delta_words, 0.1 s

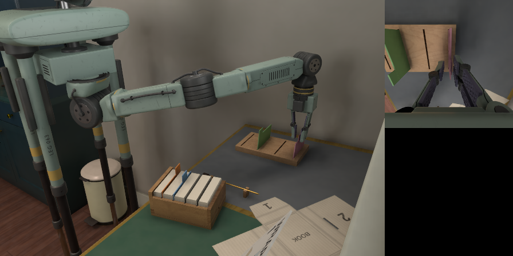R 345 472 953, 0 100 0, 82 0 -58, 20. Base. Camera 568, -2 41 91, 100 5 0

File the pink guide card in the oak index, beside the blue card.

R down 2 tipaway 0 B500500500
